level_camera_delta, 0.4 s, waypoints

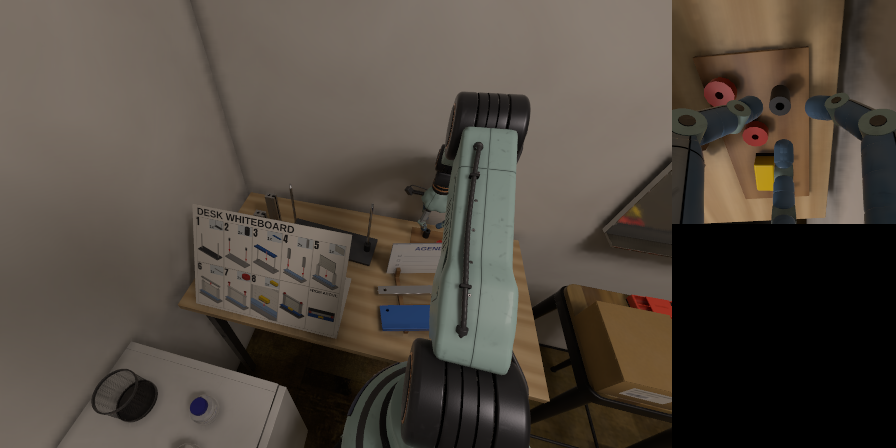R 308 731 650, 0 100 0, 76 0 65, 41, tips 0 -28 147, 25 14 146, -25 14 147. Base. Camera 805, 0 75 66, 100 0 0

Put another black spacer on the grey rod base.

R500528497500500500490t500505498i495497499m506497498 B500500500
